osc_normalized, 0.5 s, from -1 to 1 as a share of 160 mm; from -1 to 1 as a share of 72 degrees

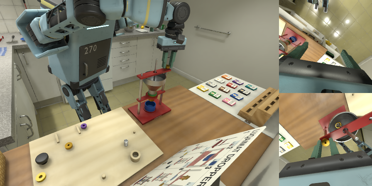R 560 -40 243, 0 0 -100, -66 -75 0, 25. L 389 190 349, 0 0 -100, 0 100 0, 110. Base. Camera 730 -638 488, -37 74 -56, 87 49 6

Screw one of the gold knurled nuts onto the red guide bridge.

[-0.002, -0.003, -0.001, -0.003, 0.002, -0.806, 0.69, 0.000, 0.000, 0.000, 0.000, 0.000, 0.000, -1.00, 0.000, 0.000, 0.000]
